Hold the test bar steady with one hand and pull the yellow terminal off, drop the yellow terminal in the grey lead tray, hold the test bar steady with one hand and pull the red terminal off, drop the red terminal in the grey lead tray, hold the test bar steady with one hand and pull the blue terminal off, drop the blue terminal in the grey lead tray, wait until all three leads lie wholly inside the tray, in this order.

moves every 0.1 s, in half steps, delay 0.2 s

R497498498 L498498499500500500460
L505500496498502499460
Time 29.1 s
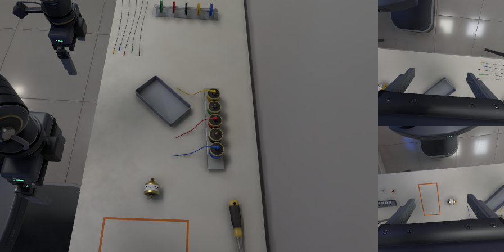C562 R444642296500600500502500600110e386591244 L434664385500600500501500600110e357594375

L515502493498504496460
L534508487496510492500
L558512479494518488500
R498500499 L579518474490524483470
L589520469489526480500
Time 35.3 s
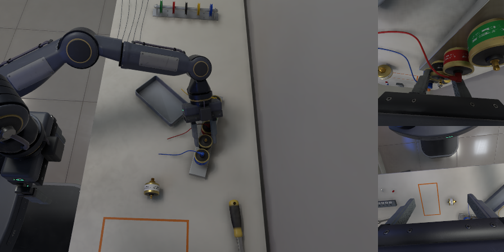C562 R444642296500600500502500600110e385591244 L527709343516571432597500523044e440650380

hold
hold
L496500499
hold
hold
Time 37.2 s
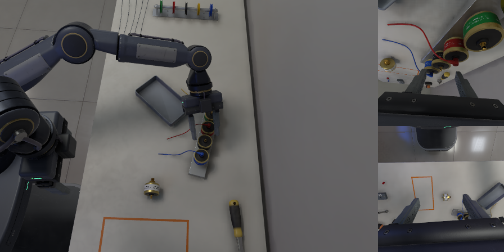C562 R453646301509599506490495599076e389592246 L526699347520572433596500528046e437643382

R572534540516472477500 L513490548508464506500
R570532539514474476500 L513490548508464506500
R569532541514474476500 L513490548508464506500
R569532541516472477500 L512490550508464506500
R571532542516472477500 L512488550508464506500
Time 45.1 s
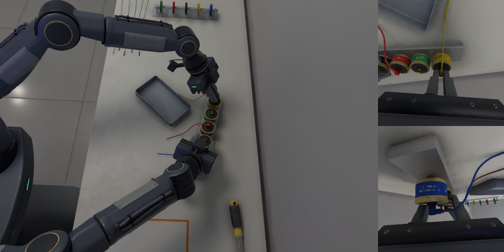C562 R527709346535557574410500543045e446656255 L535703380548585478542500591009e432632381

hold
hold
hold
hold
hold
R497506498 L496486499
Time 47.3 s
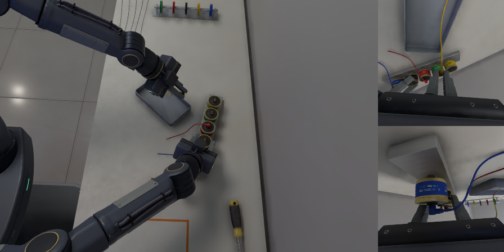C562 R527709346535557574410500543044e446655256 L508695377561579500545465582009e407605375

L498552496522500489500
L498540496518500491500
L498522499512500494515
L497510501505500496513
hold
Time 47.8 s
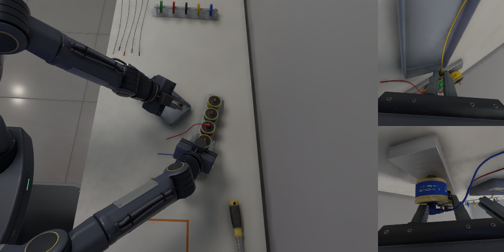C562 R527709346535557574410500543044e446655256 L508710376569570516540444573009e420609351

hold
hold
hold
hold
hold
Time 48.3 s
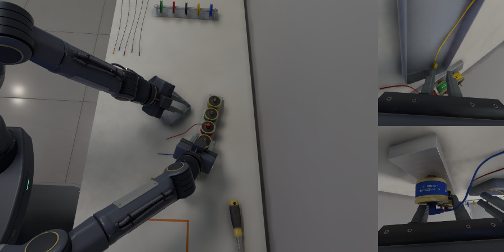C562 R527709346535557574410500543044e446655256 L508711377570570517540443572022e421609350

hold
hold
hold
hold
hold
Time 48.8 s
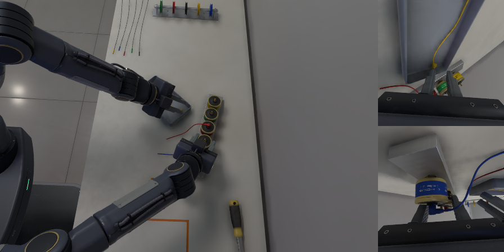C562 R527709346535557574410500543044e446655256 L508711377570570517540443572022e421609350

hold
hold
hold
hold
hold
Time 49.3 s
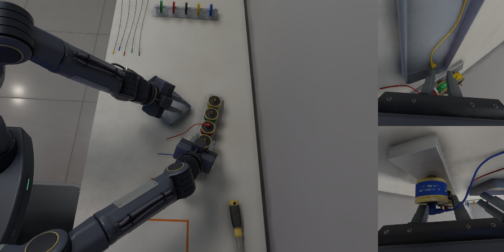C562 R527709346535557574410500543044e446655256 L508711377570570517540443572022e421609350

hold
L498486499499496502500
L499472497495494504500
L500448493485490507500
L501430491479486512500
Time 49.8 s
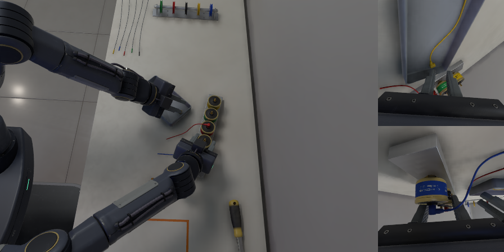C562 R527709346535557574410500543044e446655256 L508710377569570517539444573022e419607351

L509426487475484515500
L522434476474482516500
L533458462471480517500
L543482452471480517500e541528490
L550496449473482518500
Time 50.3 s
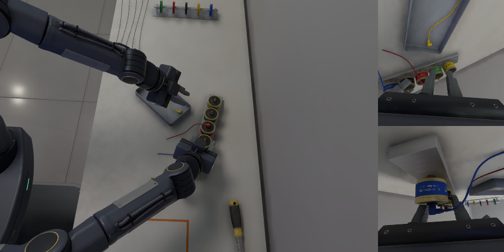C562 R527709346535557574410500543044e446655256 L511695374559580512534462586022e411603361

L553500444471482517500
L549500451475482515500
L544500455476484513500
L530498467484488509500
L519498479488492506500
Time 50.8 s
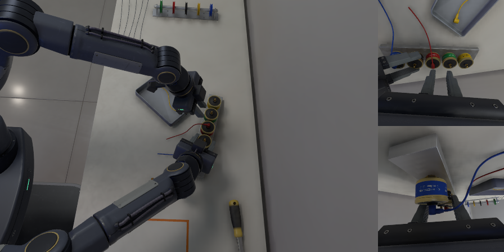C562 R527709346535557574410500543044e446655256 L525693360544590498520492598022e426615357

L507498490
hold
hold
L498510499
L498522499501498498500
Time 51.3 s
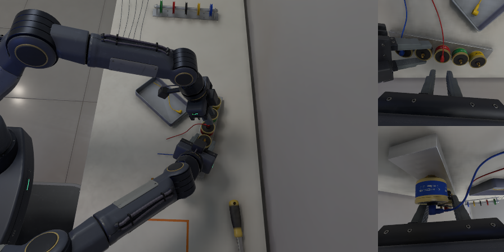C562 R527709346535557574410500543044e446655256 L529693356540591494515500599022e429618356

L497538501
L496544499500498500500
L497542501
L497528501
L497514501
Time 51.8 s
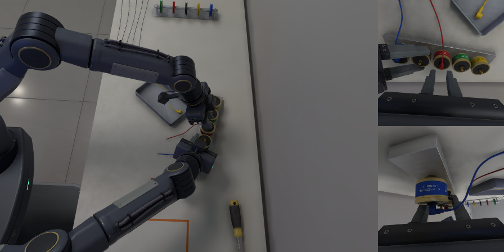C562 R527709346535557574410500543044e446655256 L529701356540591494514500599022e431620356

hold
L497498498
L497498498500500500478
hold
hold
L498498499
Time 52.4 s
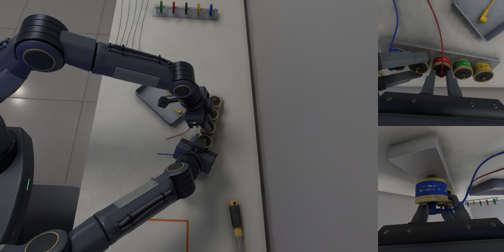C562 R527709346535557574410500543044e446655256 L529705356540591494514500599022e432622356

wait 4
R498502499 L498494499
R498506499 L498490499500498500500
R498508499 L498488499500484500500
L498486499501468498500
L498486499501460498500
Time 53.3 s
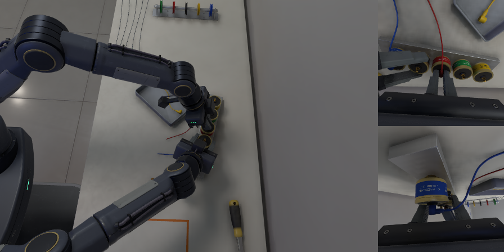C562 R527709346535557574410500543044e446655256 L529705356540592495512500599009e432622356

L499486497499466497500
L498486499499494497500
L497486498499522497500
L497486498498538499500
L497486498500540500500
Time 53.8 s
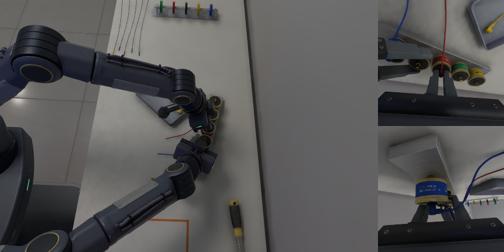C562 R527709346535557574410500543044e446655255 L529704356540591502496500600009e432621351

L497486498501542498500
L497486498499540497500
L497486498499540497500
L497486498501540498500
L497486498501540498500
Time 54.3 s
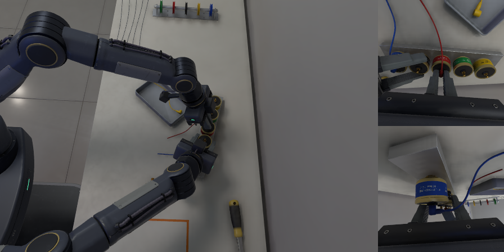C562 R527709346535557574410500543044e446655255 L529704356539591488529500596009e432622360

L497494498500536500500
L496504499499522502500
L496500499499508502500
L497496498
hold
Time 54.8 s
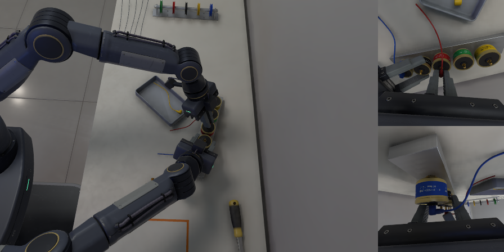C562 R527709346535557574410500543044e446656255 L529702356534591478555500584009e433626367

hold
hold
R496502499 L494486501501502498500
R496498499 L491470503
L484440509501506498500
L476420513504510498500
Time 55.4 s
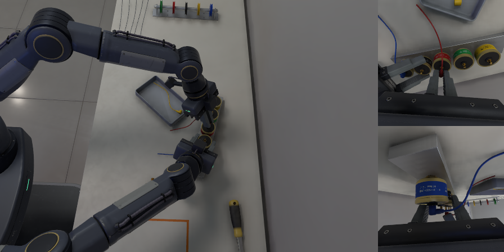C562 R527709346535557574410500543044e446656255 L529701356534591478555500583009e433626367

L463408525505514496500
L446420536506518495500
L427450552507522493500
L418486558510526492500
L430518551512522489500
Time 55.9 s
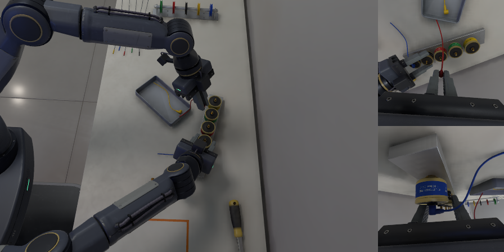C562 R527709346535557574410500543044e446655256 L519680363535591477565494576009e419612373

L449538535516514484500
L471552517519508484500
R497496498 L485558507518504481500
L494560501518502481500
L496560499518500481500
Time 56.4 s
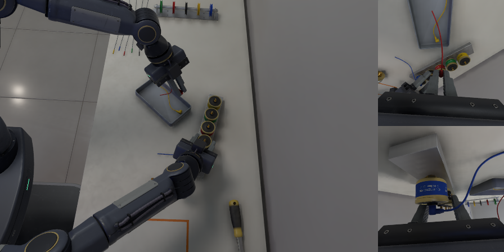C562 R527709346535557574410500543044e446655256 L506687373542589482573478564009e408607378

L497560498518500481500
L497558498516498480500
L497558498515498481500
L498556496515500481500
L498544496513500485500
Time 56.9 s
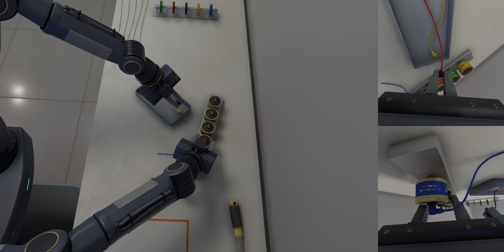C562 R527709346535557574410500543044e446655256 L505705374559581497567454558009e411607374

R497496498500500500516 L497530498510500490515
L498512499506500495513
hold
hold
hold
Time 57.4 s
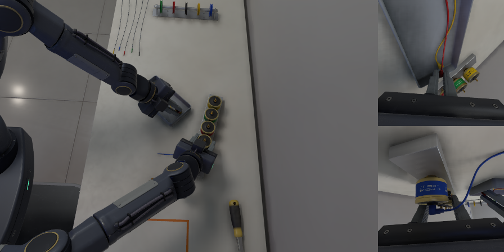C562 R527709346535557574410500543044e446655256 L505714373566575504562443554009e416609368

hold
hold
R498500499
hold
hold
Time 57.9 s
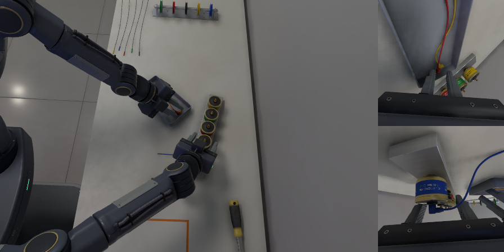C562 R527709346535557574410500543060e446655256 L505714373566575504562442553022e417609368

hold
hold
hold
hold
hold
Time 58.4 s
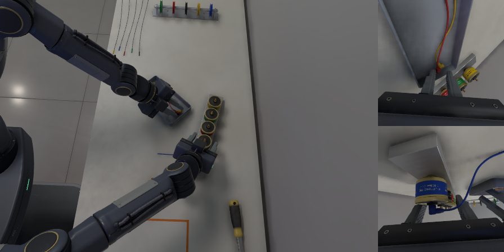C562 R527709346535557574410500543060e446655256 L505714373566575504562442553022e417609368

hold
hold
hold
hold
hold
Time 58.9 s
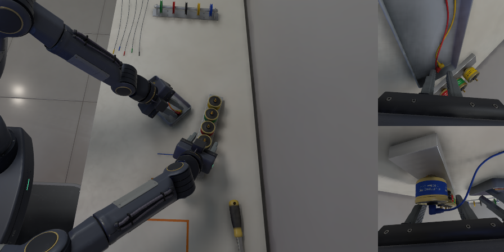C562 R527709346535557574410500543060e446655256 L505714373566575504562442553022e417609368

hold
hold
hold
hold
R496486499 L497486498496498502500
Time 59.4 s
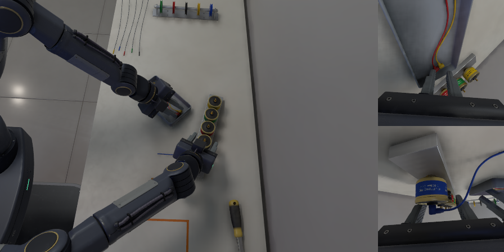C562 R527709346535557574410500543060e446655256 L505714373566575504562442553022e417609368

R496470499 L498470496494494505500
R494444498 L497446493492488509500
R495432489500498500503 L500426486488484514500
R488452458497488501500 L505420479486480517500e477474467
R480488428494476501506 L511426466482478519500e491484460
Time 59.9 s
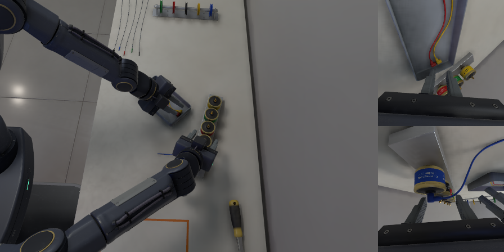C562 R526701346535557574410500543060e445649255 L505706373562578504561449560022e411605366

R479522422495474504500 L522450444481478521500
R481540436496478502500 L527476429481478521500
R487552459496484502500 L533492421481476521500
R492552477 L534498416481476521500
R494554491 L536500413481476521500
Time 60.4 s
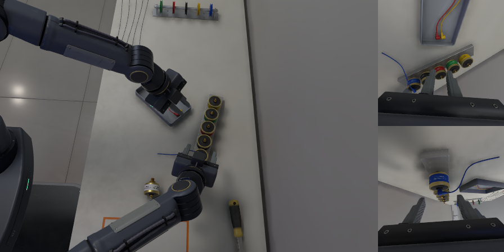C562 R522702331522561576404500528066e445650244 L510693362548588501555469577022e413603357

R498552496 L535500415482478519500
R497542501500498500500 L531500420483480517500
R497532501 L527500429484482516500
R498514499 L520500450489486512500
L511500471493492507500
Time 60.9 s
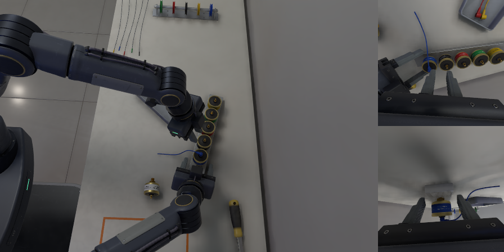C562 R522715328518562577403499524066e447658242 L519693340531595494541492591022e426614345

L505498486
hold
L498498499
R498498499500500500460
R498498499500500500460
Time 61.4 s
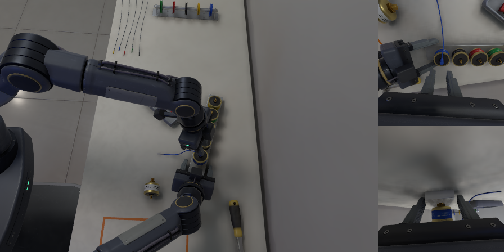C562 R522717328518562577403500524066e447660242 L523694332526596490535500594022e431619342

R497500501500500500460
hold
hold
R497496498500500500460
R497496498500500500490
R496498499500500500490
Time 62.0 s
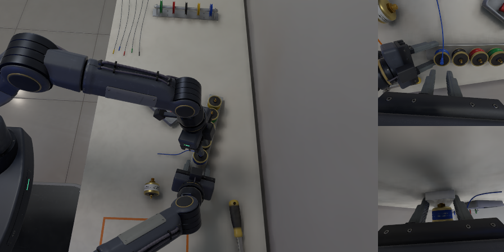C562 R522718328519562576403500524050e447660242 L523694332526596490535500594022e430619342

R496498499500498500490
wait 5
L497510501500498500500
L497524501
L497538501500498500500
L497544501500498500500
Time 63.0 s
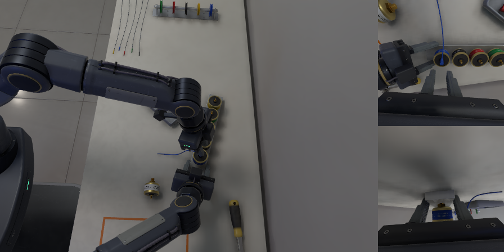C562 R522718328519562576403500525050e447659242 L523696332526596491534500594022e431620342

L496542499
L496528499
L497514501
L497504501
hold
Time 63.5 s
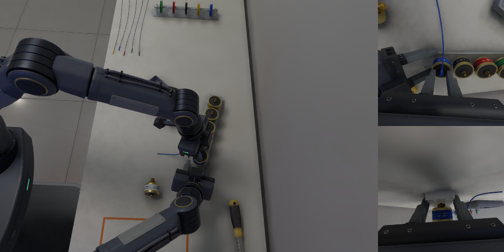C562 R522718328519562576403500525050e447659242 L522705332526596491534500594022e433622341

L498498499500500500478
hold
hold
hold
hold
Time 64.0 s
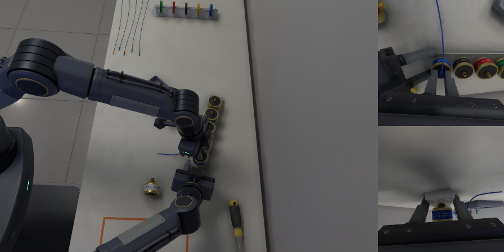C562 R522718328519562576403500525050e447659242 L522705332526596491533500594009e433622341

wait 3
R497502501 L497494501
R497506501 L497490501500498500500
L497488501500484500500
L497486501501468498500
L498486499499460497500
L498486499498466499500
L498486499498492499500
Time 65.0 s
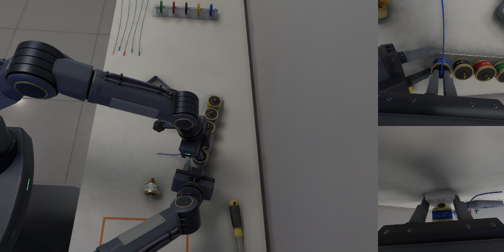C562 R522718328519561577403500524050e447660242 L522705332527596495519499598009e432622338

L498486499500522500500
L498484499499536497500e504500519
L498484499499540497500
R497506501 L498484499499540497500
L498484499500540500500
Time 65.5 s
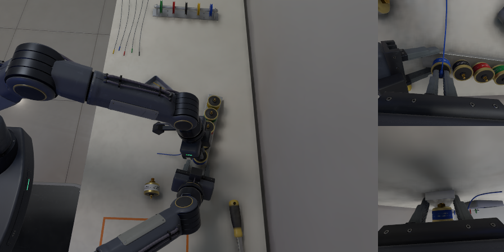C562 R522718328519561577403500524050e447660242 L522705332526596493526500596009e432622340

L498484499500540500500
L497484498499540497500
L497486498499540497500
L497486498498536499500
L496494499498524499500
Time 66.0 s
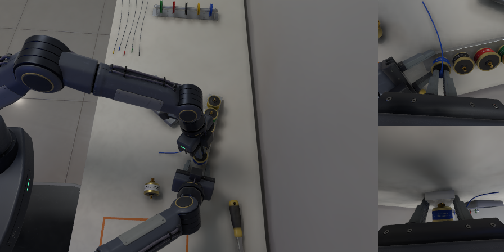C562 R522718328519561577403500524050e447660242 L522704332522596485557500582009e434624346

L496500502
L497498501
hold
hold
hold
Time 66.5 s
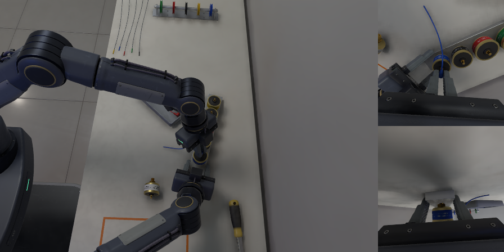C562 R522718328519561577403500524050e447660242 L522702332520596480571500571009e435624349

hold
hold
L497500501
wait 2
L499498502
hold
R497504501 L496492502
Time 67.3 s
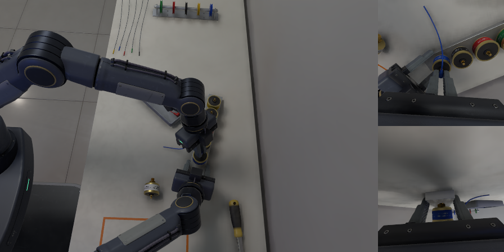C562 R522718328519561577403500524050e447660242 L522702332520596480570500571009e435624349

R496500499 L495482504
R497498498 L494462508503502499500
L490438515
L484420523502502497500
L478412538503502495500
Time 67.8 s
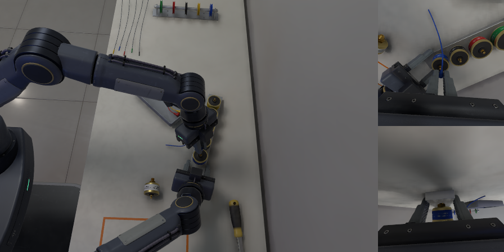C562 R522718328519561577403500524050e447660242 L522697334520596481571499570009e434623349

L467426558505504496500
L458452578505504496500
L453478589505504496500
L449492594505504496500
L453506589506504495500e459472535
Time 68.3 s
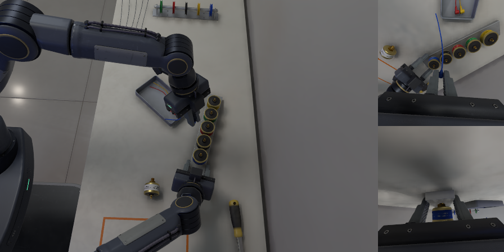C562 R522718328519561577403500524050e447660242 L514680349524596484573494568009e424612356

L455516583508504491500e459476530
L464526563511504488500e466482520
L476538542512502486500
L487548523515500486500
L493552507517500483500
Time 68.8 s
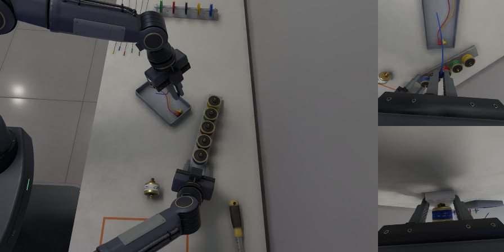C562 R522718328519561577403500524050e447660242 L504684369531595490574483565009e412605365

L496554499515500481500
L497556498515500481500
L498556499515500481500
L499554497517500483500
L497554498517500483500
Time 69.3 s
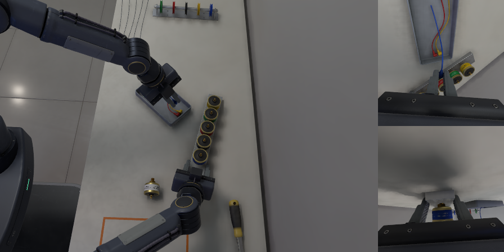C562 R522718328519561577403500524050e447660242 L503699371545589502570463561009e410603364

L497554498515500481500
L497546498513500485500
L497534498511500488500
R497498498500500500516 L498518499507500493514
L498504499502500497513
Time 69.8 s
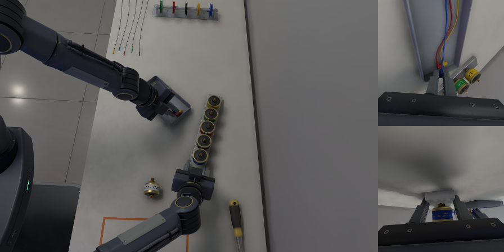C562 R522718328519561577403500524050e447660242 L502713371558580514563445555009e417606354

hold
R498496499 L497498501
hold
R497498501
hold
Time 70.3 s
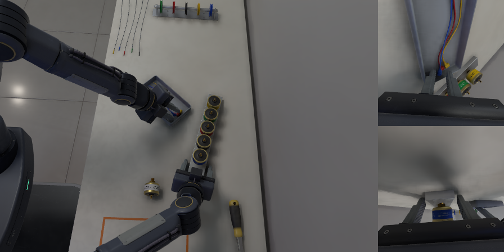C562 R522717328519561577403500524066e447660242 L502714371560579515562443554022e419607351

hold
hold
hold
R498486496 L497486498
R496468492 L494470498
